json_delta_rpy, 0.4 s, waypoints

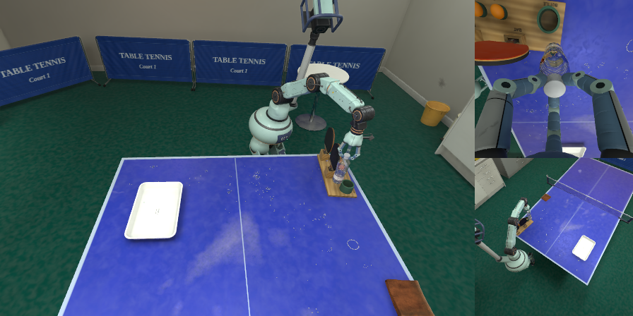R 602 -151 301, 0 0 -100, 42 -91 0, 24, tips 0 -19 145, 18 11 146, -18 10 146. Base. Camera 1081 -1286 1178, -59 48 -65, 61 79 3

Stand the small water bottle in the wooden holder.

{"arm": {"position": {"x": 37.0, "y": 61.3, "z": -12.2}, "rotation": {"roll": 0.4, "pitch": -0.3, "yaw": -0.5}, "grip": 0.07, "thumb": {"thumb_x": 1.0, "thumb_y": 16.6, "thumb_z": -8.5}, "index": {"index_x": -22.9, "index_y": -14.4, "index_z": -14.9}, "middle": {"middle_x": 19.9, "middle_y": -10.4, "middle_z": -11.0}}, "base": {"forward": 0.1, "left": 0.1, "turn_left": 0.0}}
